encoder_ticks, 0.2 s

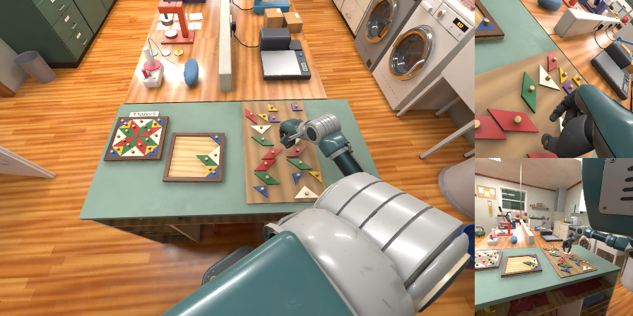R joints -26 35 26 113 39 -61 4, 376 -421 67, -1 0 -100, 99 -17 0, 11, tips 15 28 124, 15 65 126, 6 43 74, -10 40 66, -22 39 60. Torso joints 851. Base. Head -32 60. Camera 107 -40 695, 42 -26 -87, -52 -85 0
1747,2449,2343,3336,2488,1359,2096,11,15,28,124,15,65,126,6,43,74,-10,40,66,-22,39,60,851,0,0,2048,1689,2734

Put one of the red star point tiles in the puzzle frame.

1682,2462,2404,3319,2563,1394,2032,11,15,29,124,15,65,126,6,43,74,-10,40,66,-21,39,60,851,0,0,2048,1689,2734
